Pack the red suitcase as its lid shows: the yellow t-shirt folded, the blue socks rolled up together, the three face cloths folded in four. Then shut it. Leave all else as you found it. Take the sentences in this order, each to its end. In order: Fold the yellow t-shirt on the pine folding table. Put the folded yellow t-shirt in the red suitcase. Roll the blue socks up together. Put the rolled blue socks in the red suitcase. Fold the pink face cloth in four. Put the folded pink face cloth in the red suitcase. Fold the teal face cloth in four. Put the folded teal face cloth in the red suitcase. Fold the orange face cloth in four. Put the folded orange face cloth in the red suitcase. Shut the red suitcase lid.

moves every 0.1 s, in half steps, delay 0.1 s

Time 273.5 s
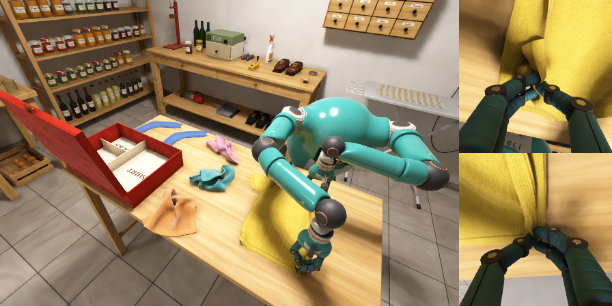C538 R567668330495600493586501450000t500493645i512505647m488504647e538614401 L593661397500600500403500522000t500509645i512497646m488496646e664612376

R491508505 L482514511500486500500
R491508505 L482514511500488500500
R491506505 L484512510499490502500
R495504502 L488510508499492502500
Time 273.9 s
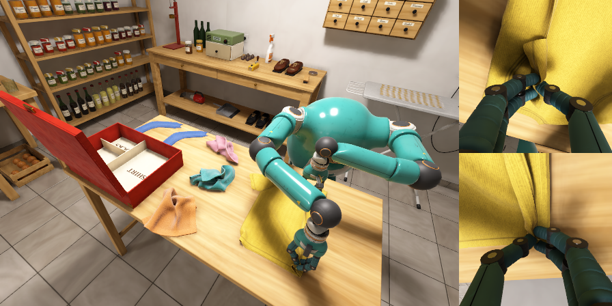C538 R565669331495600493586501449000t500493645i512505647m488504647e535615402 L589664400500600500401500513000t500509645i512497646m488496646e659613377

R497502501
hold
L500500500
hold
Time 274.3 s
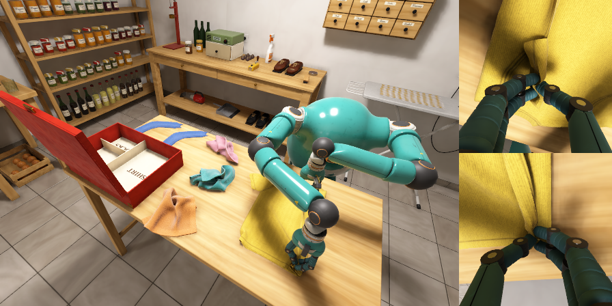C538 R564670331495600493586501450000t500493645i512505647m488504647e535615402 L587665401500600500400500509000t500509645i512497646m488496646e658613378

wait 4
L497502501501498498500
R499502502 L496506503501496498500
R498504504 L496508505500496500500
R496504503 L494508504500496500500
R497504501 L494506504500494500500
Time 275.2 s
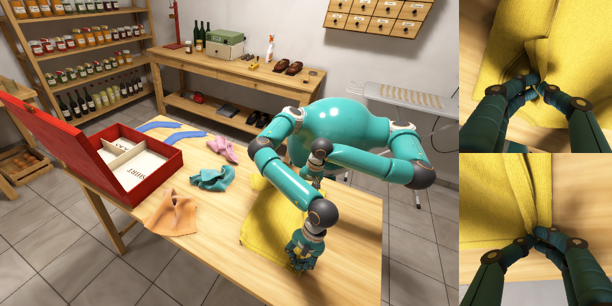C538 R564670332495600493586501450000t500493645i512505647m488504647e534615403 L586667401500600500400500507000t500509645i512497646m488496646e657614378

R497504501 L495506502
R497504501 L496508503500496500500
R497504501 L496508505500494500500
R497504501 L496508505
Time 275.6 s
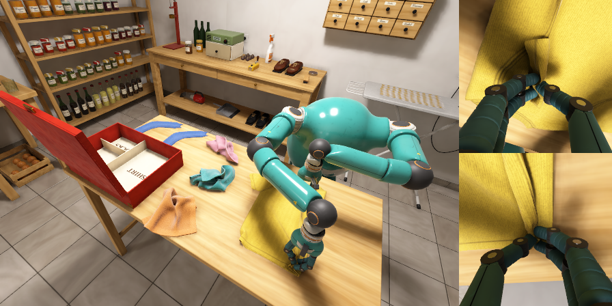C538 R563671332495600493586501450000t500493645i512505647m488504647e534616403 L585668402500600500400500503000t500509645i512497646m488496646e656615379

L495506502502496501500
R499502502 L496504503
L499502502
hold
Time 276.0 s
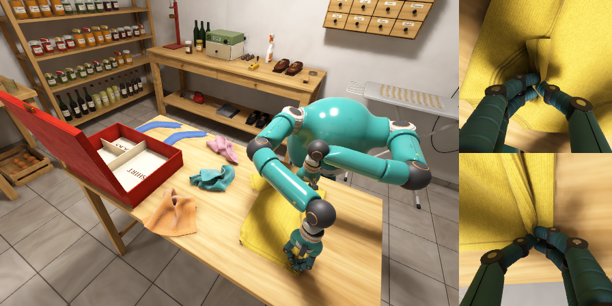C538 R563671332495600493586501450000t500493645i512505647m488504647e533616403 L584669402500600501400500501000t500509645i512497646m488496646e655615379

hold
R499500502t500524486i500482490m500480489 L498500499t500477486i500518490m500517490
R497500501t500511493i500493495m500493494 L497500501t500489493i500506495m500505495
R495498502t500495499i500506499m500507499 L495500502t500504499i500492499m500492499
Rt500489500i500511500m500512499 L495500502t500509501i500487501m500487501
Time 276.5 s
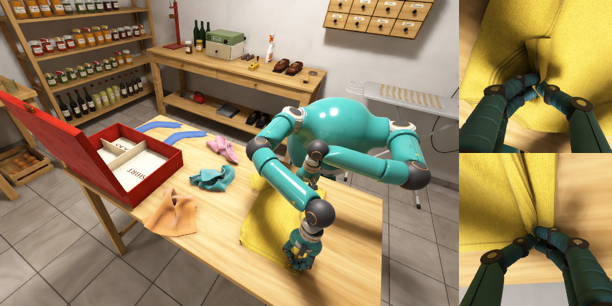C538 R562671332495600493586501450000t500493645i512506646m488505647e533616403 L584669403500600501400500501000t500508644i512496646m488495646e655615379

R496500503t500487501i500512501m500513500 L495500502t500511502i500486502m500487502
R497500501t500491501i500508501m500508501 Li500491501m500492501
R497500501t500497501i500503501m500503501 L498498499t500503500i500497500m500497500
hold
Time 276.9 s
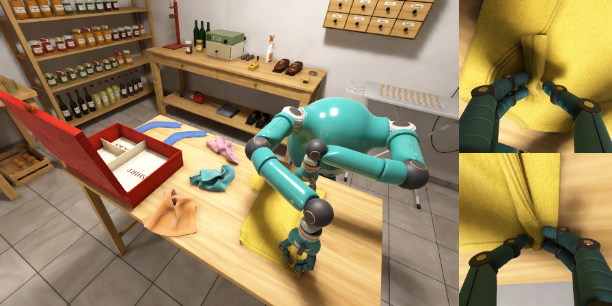C538 R562671333495600493586501450019t500481645i512517647m488517646e532616404 L583669403500600501400500501019t500519646i512482647m488483647e654615380

Rt500501500i500499500 Lt500499500
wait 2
R500486500 L499488502
R499474502 L496474503
R496464505e498474504 L496466503498502499500
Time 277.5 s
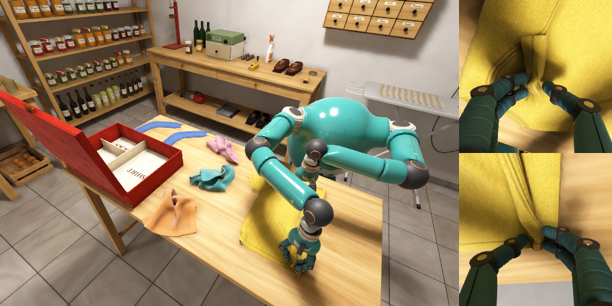C538 R562670333495600493586501450018t500482646i512517647m488517647e532615404 L583668403500600501400500501018t500518645i512482647m488483646e654615380

R494464508503498499500 L497464501498504499500
R492464512504496497500 L499466497500506500500
R492466518504494497500 L500472496500510500500
R487470527506494496500 L503478493500512500500
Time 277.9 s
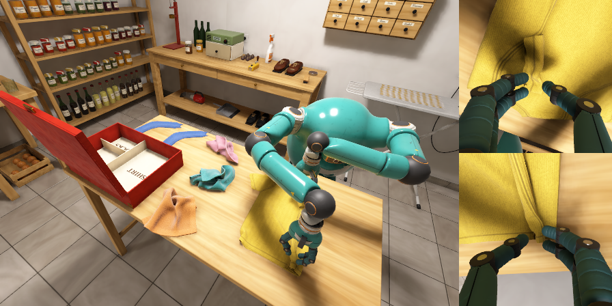C538 R560662335496600494587501451018t500482646i512517647m488517647e531610406 L582660403500600500400500504018t500518645i512482647m488483646e653610381

R484474534506494496500 L504478491500512500500
R483478541506494496500 L505482489500512500500
R482482544505494498500 L506488487500512500500
R483488541504496497500 L508492488498510499500
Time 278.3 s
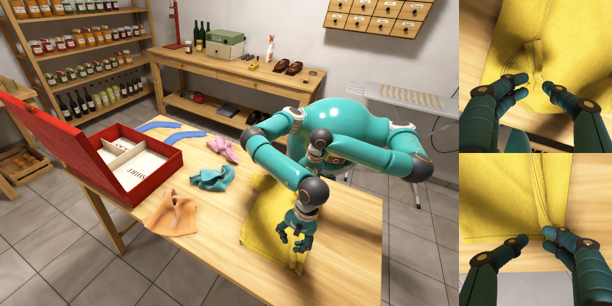C538 R558657341498600498589500455018t500482646i512517647m488517647e526609409 L583656401500600500401500512018t500518645i512482647m488483646e654608381

R487494532504498497500 L507496490498508499500
R492498516503498499500
R497498505
hold
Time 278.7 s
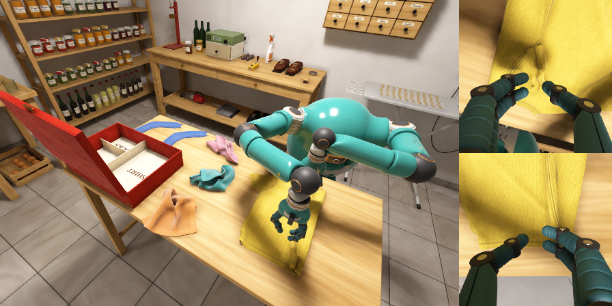C538 R555655348500600500590500457018t500482646i512517647m488517647e521608414 L584655399500600499402501518018t500518645i512482647m488483646e655608380

hold
R487500514500498500500t500496500i500504500m500504500 L504500495500502500500t500504500i500497500m500496500
R470500530500496500500 L509500491502504501500
R457502546500492500500m500503500 L511500485502506501500i500497500
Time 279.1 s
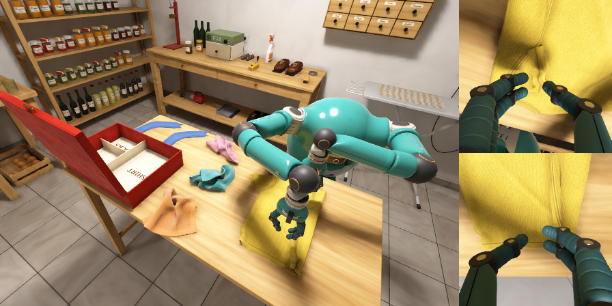C538 R553655350500600500591500458022t500480646i512519647m488519647e520608415 L585655398500600499402501519022t500520646i512481647m488481646e656608380

R451502554501490498500 L513500482500510500500
R452502561501492498500e454488565 L513500477500510500500
R455500563500492500500e458488567 L509500476500510500500e514496493
R462500564500490500500 L507500475500508500500
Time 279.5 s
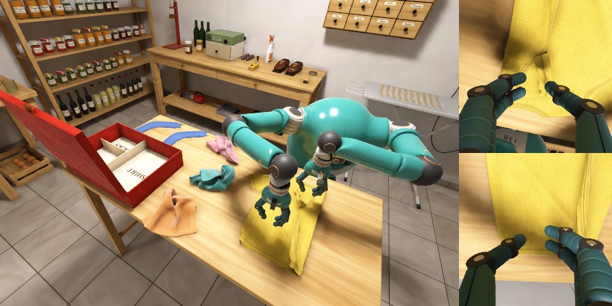C538 R543655362500600500593500464026t500478646i512521647m488521647e511607426 L588655394500600500403500525026t500522646i512479647m488479646e659609378

R465500561500490500500 L505500476500508500500
R470500561500490500500 L504500473500510500500
R474500561501490498500 L502500472500510500500
R478502561503490499500 L499500473500508500500
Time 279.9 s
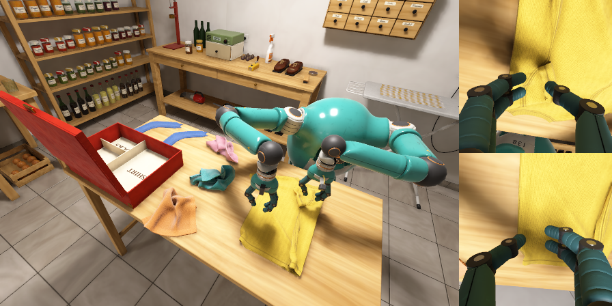C538 R535655377500600499596499472026t500478646i512521647m488521647e502606444 L589655388500600500406500533026t500522646i512479647m488479646e662609377

R481502560502490501500 L497502474500508500500
R487502562500488500500 L492500470500510500500
R492502565500486500500 L489500466500510500500
R497504569500486500500 L486500463500510500500
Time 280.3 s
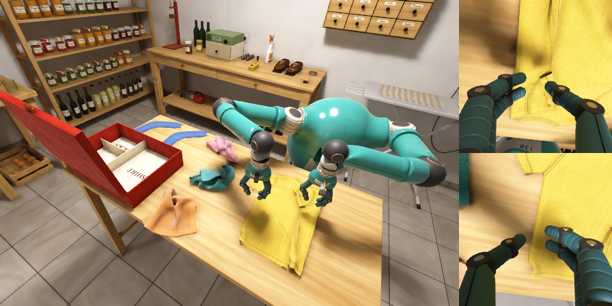C538 R532655389500600500598500479026t500478646i512521647m488521647e499604454 L588655382500600501408500539026t500522646i512479647m488479646e661609377

R502504572500486500500 L485500460500508500500
R506504573501486498500 L480500458497508501500
R509506575501486498500 L476500456497510501500
R515506577500488500500 L474500452500510500500
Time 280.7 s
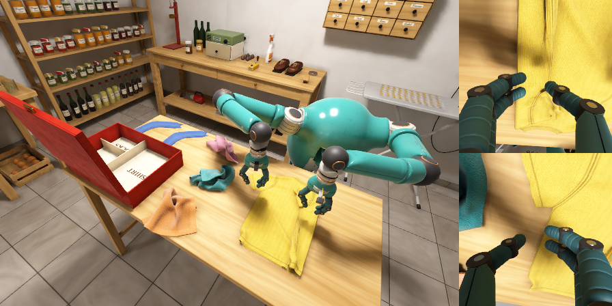C538 R533656407501600500600499491026t500478646i512521647m488521647e499600473 L583655373500600500411500545026t500522646i512479647m488479646e656609379

R520506575500488500500 L474500452500508500500
R518506561503490499500 L478500461499506502500
R513504543503492499500e505500536 L484500473497506501500
R510502522 L490500484
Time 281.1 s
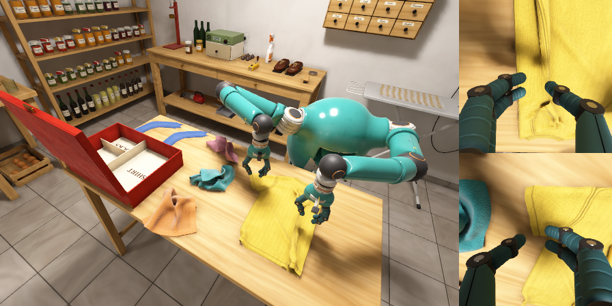C538 R536657419500600500600500498026t500478646i512521647m488521647e500598484 L579655365500600501413500550026t500522646i512479647m488479646e651609382

R504500506500498500500
R500500500
hold
L503500499
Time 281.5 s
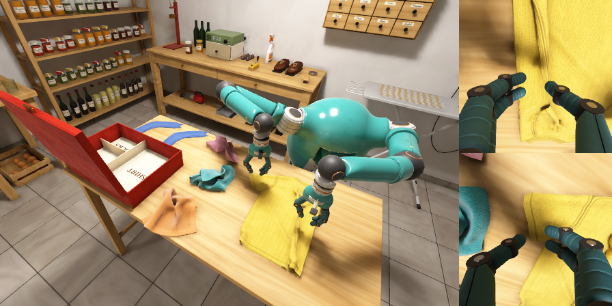C538 R537658421500600500600500499026t500478646i512521647m488521647e501599486 L578655364500600500414500551026t500522646i512479647m488479646e649609383

R501500498
R502500496 L504500497 B500500498
R503500495500498500500 L505500498500498500500 B500500497
R503500493 L508500497 B500500495
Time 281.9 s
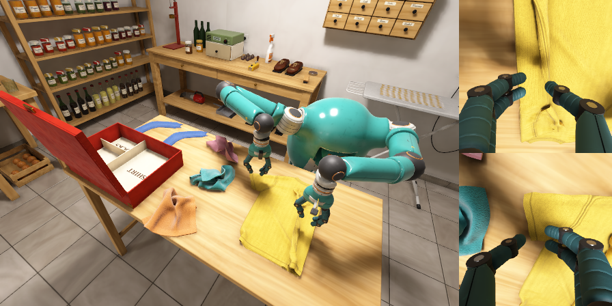C538 R537658421500600500600500499026t500478646i512521647m488521647e500599486 L578655363500600500414500551026t500522646i512479647m488479646e649609383

R506500492500498500500 L511500496502496501500 B500500494
R507500490500498500500 L514500493 B500500493
R508500488500496500500 L515500492500496500500 B500500492
R509500486500496500500 L517502492500496500500 B500500490
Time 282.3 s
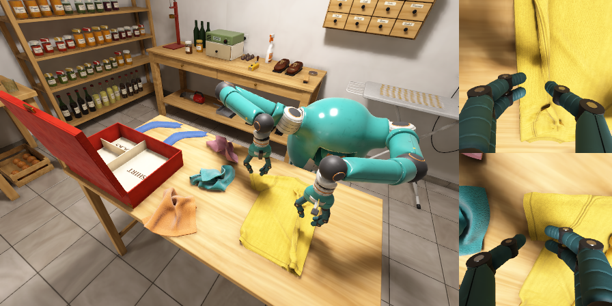C538 R537658421500600500600500499026t500478646i512521647m488521647e500599485 L579655363500600500414500550026t500522646i512479647m488479646e650609381

R511500485500496500500 L519502491500496500500 B500500489
R512500484500494500500 L522500490500496500500 B500500488
R514500480500494500500 L523498489500494500500 B500500486
R515500478500494500500 L526500488500494500500 B500500485
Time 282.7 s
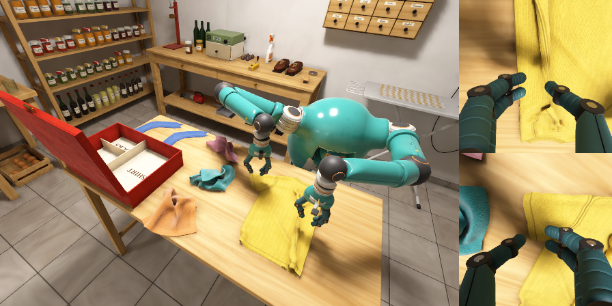C538 R538658421500600500600500500026t500478646i512521647m488521647e499600485 L579655363500600500413500550026t500522646i512479647m488479646e651609378

R515500478500494500500 L527500488501494498500 B500500484
R515500476500494500500 L530500488501492498500 B501500484
R516500474500492500500 L531500486500492500500 B501500482
R517500473500492500500 L532500484500492500500 B500500481
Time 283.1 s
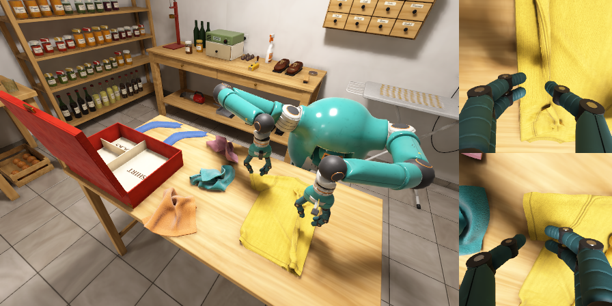C538 R538658420501600500600499499026t500478646i512521647m488521647e498601484 L579655363500600500413500550026t500522646i512479647m488479646e651610375

R519500474500492500500 L534500483500492500500 B500500480
R521500474500492500500 L535500486500492500500 B500500480
R521500470500492500500 L536500484500492500500 B500500479
R521500468500490500500 L539500483500492500500 B500500478
